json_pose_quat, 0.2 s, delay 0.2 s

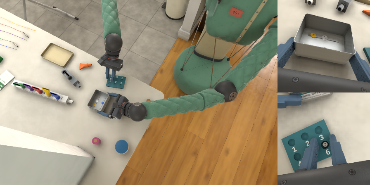R 676 -571 29, 50 -1 -87, -2 -100 0, 22. L 824 -534 23, -2 -91 -42, -100 2 0, 100. Camera 1035 -248 937, -34 -14 -93, -36 93 -1
{"right": {"position": [0.676, -0.571, 0.029], "rotation": [0.001, 0.966, -0.008, 0.258], "gripper": 0.022}, "left": {"position": [0.824, -0.534, 0.023], "rotation": [0.385, 0.592, -0.600, 0.376], "gripper": 0.100}}

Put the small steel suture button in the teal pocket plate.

{"right": {"position": [0.668, -0.570, 0.091]}, "left": {"gripper": 0.096}}
